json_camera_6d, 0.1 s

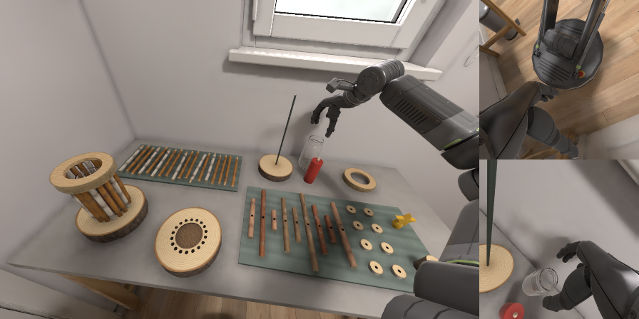R 297 -119 613, -7 76 65, -15 -65 75, 78, tips 15 0 124, 24 94 126, 6 94 125, -10 40 66, -21 39 59. L -341 503 348, -54 66 52, -84 -42 -33, 96, tips 15 12 123, 21 -106 124, 4 -106 125, -13 -107 122, -28 -104 102. Base. Head -24 32. Camera 1270, 7 -76 -65
{"right": {"position": [0.297, -0.119, 0.613], "rotation": [-0.987, 0.046, -0.156, -0.148, -0.650, 0.745], "gripper": 0.078, "thumb": [0.015, 0.000, 0.124], "index": [0.024, 0.094, 0.126], "middle": [0.006, 0.094, 0.125], "ring": [-0.010, 0.040, 0.066], "little": [-0.021, 0.039, 0.059]}, "left": {"position": [-0.341, 0.503, 0.348], "rotation": [0.001, 0.619, -0.785, -0.842, -0.423, -0.335], "gripper": 0.096, "thumb": [0.015, 0.012, 0.123], "index": [0.021, -0.106, 0.124], "middle": [0.004, -0.106, 0.125], "ring": [-0.013, -0.107, 0.122], "little": [-0.028, -0.104, 0.102]}, "base": [0.000, 0.000, 0.000], "head": [-0.423, 0.558]}

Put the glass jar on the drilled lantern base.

{"right": {"position": [0.296, -0.107, 0.631], "rotation": [-0.987, 0.045, -0.155, -0.146, -0.655, 0.741], "gripper": 0.078, "thumb": [0.015, 0.000, 0.124], "index": [0.024, 0.094, 0.125], "middle": [0.006, 0.093, 0.125], "ring": [-0.010, 0.040, 0.066], "little": [-0.021, 0.039, 0.060]}, "left": {"position": [-0.341, 0.503, 0.348], "rotation": [0.001, 0.619, -0.785, -0.843, -0.422, -0.334], "gripper": 0.096, "thumb": [0.015, 0.012, 0.123], "index": [0.021, -0.106, 0.124], "middle": [0.004, -0.106, 0.125], "ring": [-0.013, -0.107, 0.122], "little": [-0.028, -0.104, 0.102]}, "base": [0.000, 0.000, 0.000], "head": [-0.423, 0.558]}
